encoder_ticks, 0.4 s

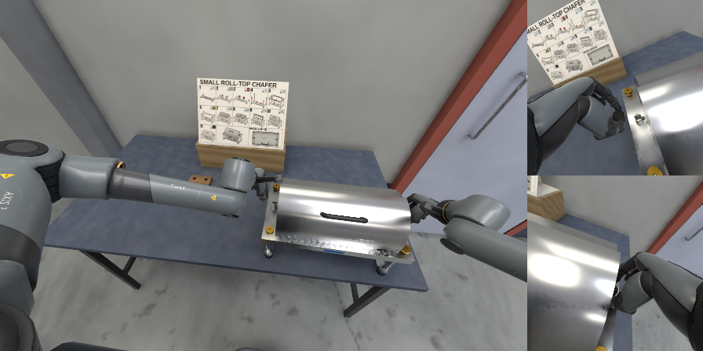R joints 16 88 -47 110 48 -29 69, 547 -385 211, 2 27 -96, 97 -23 -4, 8, tips 16 30 123, 25 64 125, 6 45 63, -14 42 56. L joints 71 58 -94 117 32 -56 111, 564 62 247, -1 -24 -97, -99 -15 5, 10, tips 16 -27 123, 25 -62 125, 6 -45 63, -14 -42 57. Torso joints 802. Base. Camera 129 11 779, 70 8 -71, 12 -99 0
2232,3047,1512,3300,2593,1722,2836,8,16,30,123,25,64,125,6,45,63,-14,42,56,2854,2713,975,3377,2414,1408,3313,10,16,-27,123,25,-62,125,6,-45,63,-14,-42,57,802,0,0,2048

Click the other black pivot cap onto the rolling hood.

2232,3038,1506,3293,2591,1721,2833,0,19,46,119,24,47,119,6,45,63,-13,43,56,2843,2641,978,3333,2400,1383,3332,0,19,-37,121,24,-52,122,6,-45,63,-13,-42,58,801,0,0,2048
